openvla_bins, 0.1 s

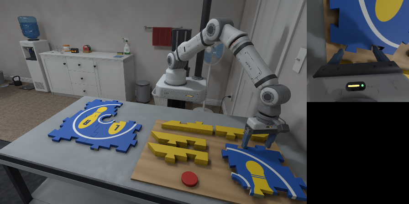R 420 176 680, -2 90 44, -100 2 -8, 92. Base. Camera 502, 0 -89 -45

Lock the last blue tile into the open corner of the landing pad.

128 129 129 128 128 128 122 128 128 128
